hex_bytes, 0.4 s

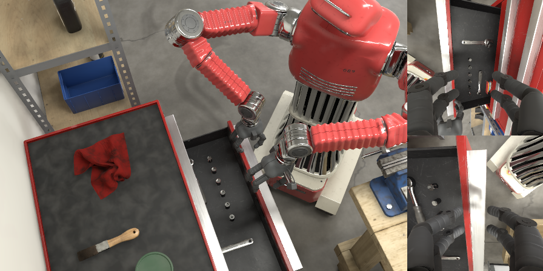R 80 1621 802, -4 99 -9, 95 7 32, 39, tips 19 -27 146, 18 28 146, -18 28 146, -18 -27 146. L 115 1398 562, -33 94 -11, -89 -35 -30, 56, tips 18 36 146, 18 -36 147, -18 -36 147, -18 36 146. Camera 1755, -4 89 46, 100 5 0

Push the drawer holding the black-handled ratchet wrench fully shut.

950BCD8C077080A7F8AFD8008008008008008008008008008008008008008008008008008008E5800800800800800800800800800800800800
